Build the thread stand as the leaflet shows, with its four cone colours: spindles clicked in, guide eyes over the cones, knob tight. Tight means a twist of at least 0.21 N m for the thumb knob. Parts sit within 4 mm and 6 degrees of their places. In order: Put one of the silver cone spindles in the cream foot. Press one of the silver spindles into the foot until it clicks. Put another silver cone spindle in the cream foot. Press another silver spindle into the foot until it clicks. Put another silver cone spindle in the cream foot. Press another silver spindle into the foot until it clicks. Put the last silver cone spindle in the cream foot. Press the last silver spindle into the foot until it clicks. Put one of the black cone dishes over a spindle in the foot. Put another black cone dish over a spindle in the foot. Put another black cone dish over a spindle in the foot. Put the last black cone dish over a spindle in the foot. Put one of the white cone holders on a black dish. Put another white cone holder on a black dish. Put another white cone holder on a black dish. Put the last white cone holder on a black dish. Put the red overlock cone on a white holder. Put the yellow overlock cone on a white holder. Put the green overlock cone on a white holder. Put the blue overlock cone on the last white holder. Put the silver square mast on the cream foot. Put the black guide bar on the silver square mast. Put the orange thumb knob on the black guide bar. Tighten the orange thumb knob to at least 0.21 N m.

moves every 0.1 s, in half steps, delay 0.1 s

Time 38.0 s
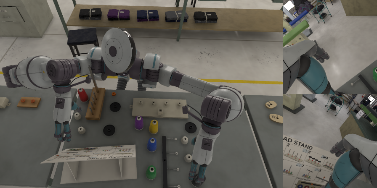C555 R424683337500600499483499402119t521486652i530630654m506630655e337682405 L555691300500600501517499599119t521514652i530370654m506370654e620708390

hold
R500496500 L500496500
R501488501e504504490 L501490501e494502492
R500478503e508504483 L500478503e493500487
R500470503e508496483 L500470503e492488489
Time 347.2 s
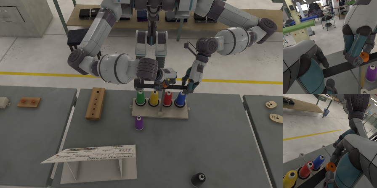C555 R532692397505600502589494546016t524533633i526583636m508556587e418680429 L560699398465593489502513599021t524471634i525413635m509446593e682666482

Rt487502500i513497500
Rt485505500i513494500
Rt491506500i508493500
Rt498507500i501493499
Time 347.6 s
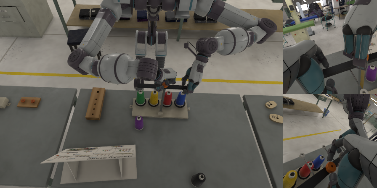C555 R532692397505600502588494546011t509536633i541579635m508556587e418680429 L560699398465593489502513599021t524471634i525413635m509446593e682666482

Rt504508499i496492498
Rt506508499i495492498
Rt506505499i496494498
Rt507504499i496495498
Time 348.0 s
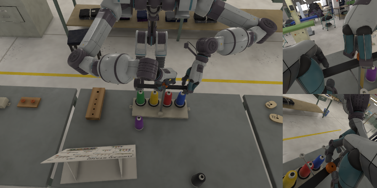C555 R532692397505600502589494546003t509541633i540574635m508556587e418680429 L560699398465593489502513599021t524471634i525413635m509446593e682666482

R500502500t508503498i495496497
Rt509503498i494497497
Rt509503497i493497497
Rt510504497i493496497
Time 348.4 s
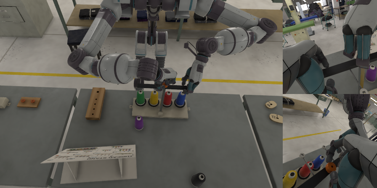C555 R532692397505600502588494546008t514538633i536577636m508556587e418680429 L560699398465593489502513599021t524471634i525413635m509446593e682666482

Rt509505498i493495498
Rt508505498
Rt507505498i497493497
Rt502498499i498501499
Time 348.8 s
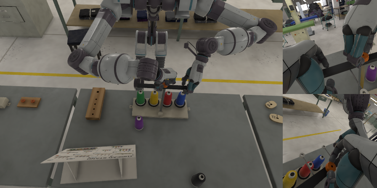C555 R532692397505600502588494546012t523536633i528580636m508556587e418680429 L560699398465593489502513599021t524471634i525413635m509446593e682666482

Rt500497499i499504499
Ri501504500
Rt495499500i506502500
Rt488501500i511498500
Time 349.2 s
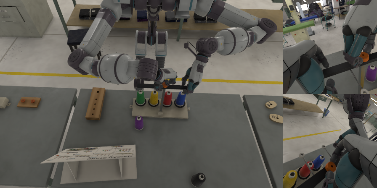C555 R532693397505600502589494546017t524533632i527584635m508556587e418680430 L560699398465593489502513599021t524471634i525413635m509446593e682666482

Rt485504501i514494500
Rt488505500i510493500
Rt495506500i504493499
Rt502508499i498493498
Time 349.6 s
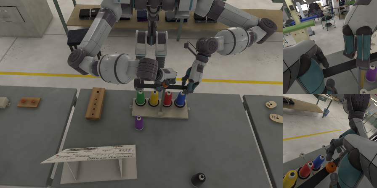C555 R532693397505600502588494546009t508537633i542578635m508556587e418680430 L560699398465593489502513599021t524471634i525413635m509446593e682666482

Rt506509499i495492498
Rt506506499
Rt506504499i496495498
Rt507503498i495496497
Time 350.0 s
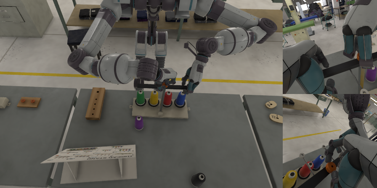C555 R532692397505600502589494546003t510541633i540574635m508556587e418680429 L560699398465593489502513599021t524471634i525413635m509446593e682666482

Rt508503498i494496497
Rt509503498i493497498
Rt510504498i493496498
Rt510504497i493496497
